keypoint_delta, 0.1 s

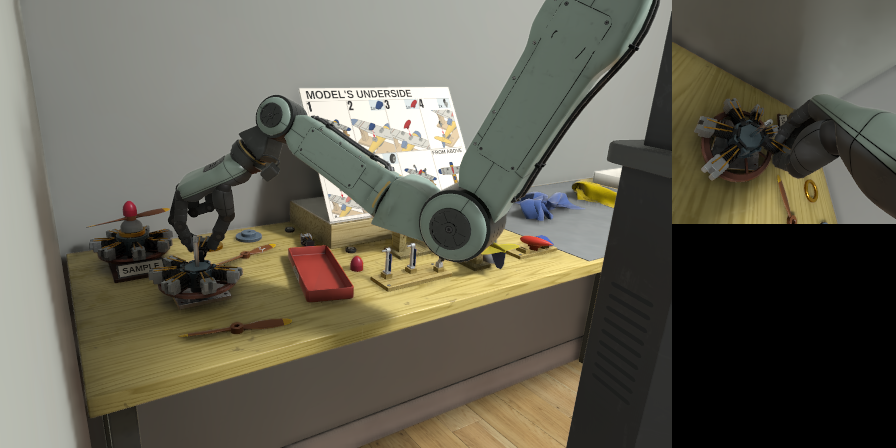R -233 316 854, -11 98 14, -99 -10 -9, 15, tips 19 40 148, 30 73 150, 8 74 149, -14 52 68. Camera 1196, 1 31 95, 100 -2 0

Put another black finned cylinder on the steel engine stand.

R501506497485498505514501507t504535485i497482493m499483492r500500500
